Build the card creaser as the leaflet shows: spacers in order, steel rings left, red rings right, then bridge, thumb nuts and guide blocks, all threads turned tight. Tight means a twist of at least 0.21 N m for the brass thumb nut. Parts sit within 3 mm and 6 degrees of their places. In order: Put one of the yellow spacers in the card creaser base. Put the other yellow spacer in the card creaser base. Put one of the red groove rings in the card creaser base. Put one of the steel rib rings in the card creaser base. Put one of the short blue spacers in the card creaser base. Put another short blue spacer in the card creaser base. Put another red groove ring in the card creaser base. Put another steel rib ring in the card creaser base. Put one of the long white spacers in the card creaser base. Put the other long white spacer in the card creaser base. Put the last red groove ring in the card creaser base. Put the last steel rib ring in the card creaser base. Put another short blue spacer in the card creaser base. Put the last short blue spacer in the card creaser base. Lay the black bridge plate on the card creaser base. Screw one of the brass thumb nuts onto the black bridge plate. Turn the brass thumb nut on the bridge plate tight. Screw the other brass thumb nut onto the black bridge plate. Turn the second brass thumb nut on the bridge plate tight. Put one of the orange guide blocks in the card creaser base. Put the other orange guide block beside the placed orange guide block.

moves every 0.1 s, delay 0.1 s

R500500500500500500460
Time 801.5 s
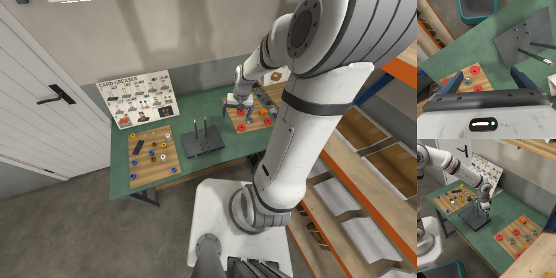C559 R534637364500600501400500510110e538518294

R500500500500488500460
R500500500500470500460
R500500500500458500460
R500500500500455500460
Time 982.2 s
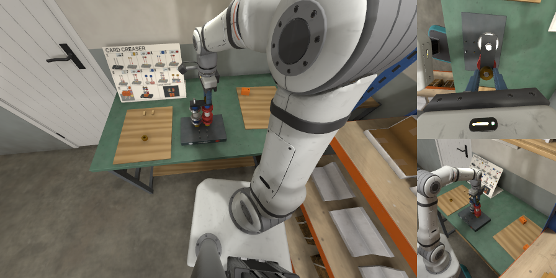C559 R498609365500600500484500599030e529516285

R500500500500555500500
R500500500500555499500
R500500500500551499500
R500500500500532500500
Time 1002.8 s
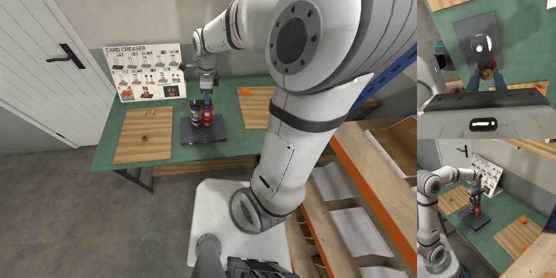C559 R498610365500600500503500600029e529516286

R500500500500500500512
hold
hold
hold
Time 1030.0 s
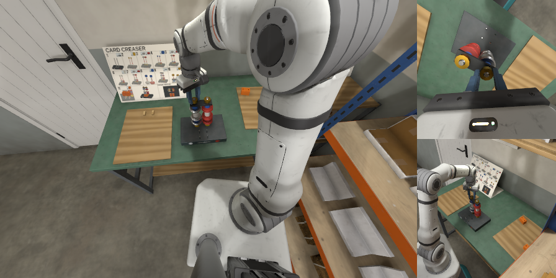C559 R484610363500600500411500453029e524517288

R500500500500555499500
R500500500501555499500
R500500500500555499500
R500500500500555499500
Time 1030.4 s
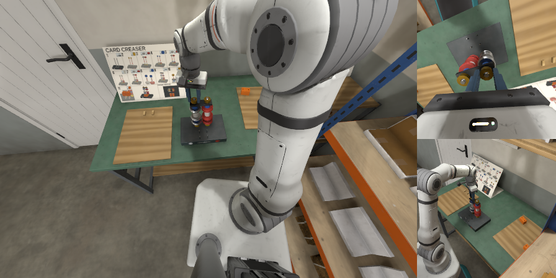C559 R484610363500600500403500524029e524517287

R500500500500555499500
R500500500500555499500
R500500500500556499500
R500500500500556499500
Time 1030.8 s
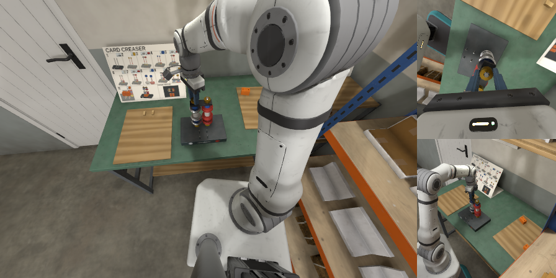C559 R483610363500600500462500593029e524517287

R500500500500555499500
R500500500500555499500
R500500500500555499500
R500500500500551500500
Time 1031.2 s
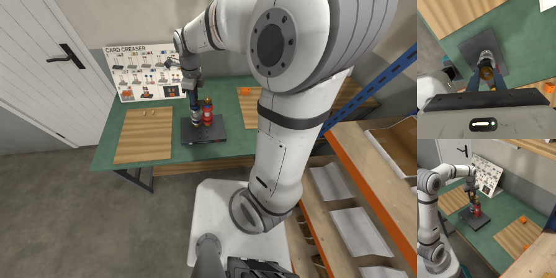C559 R484610363500600500544500590029e524517288

R500500500500532500500
hold
R500500500500502500500
hold
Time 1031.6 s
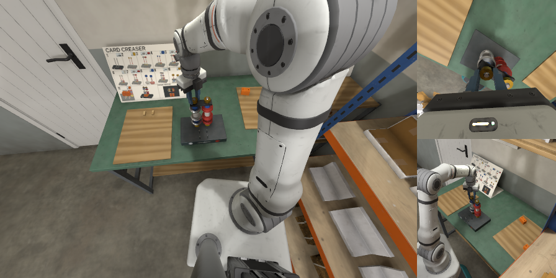C559 R484610363500600500574500567029e524517288

hold
R500500500500500500512
R500499500500496500500
R500499500500477500500
R500499500500456500500
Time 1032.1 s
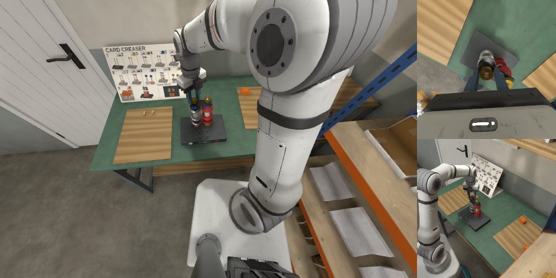C559 R484610363500600500564500577041e524517288

R500500499500446500500
R500500499500445500500
R500500500500445501500
R500500500499445501500
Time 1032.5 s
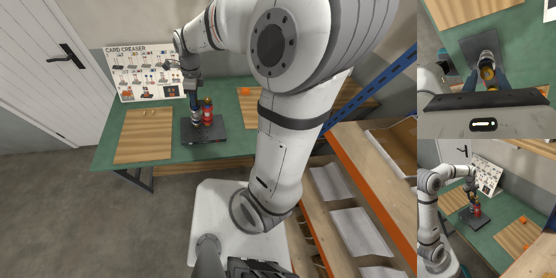C559 R483610363500600500498500600041e524517287

R500500500499445500500
R500500500500445500500
R500500500500445500500
R500499500500445500500
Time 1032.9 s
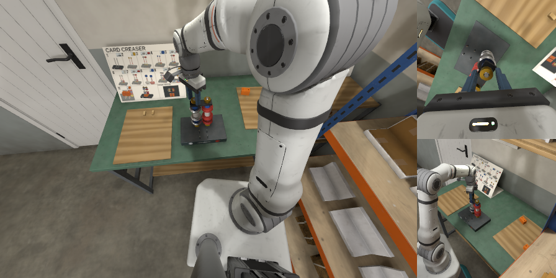C559 R484610363500600500418500557041e524517287

R500499500500445501500
R500500500499445501500
R500500500499445500500
R500500500500445500500
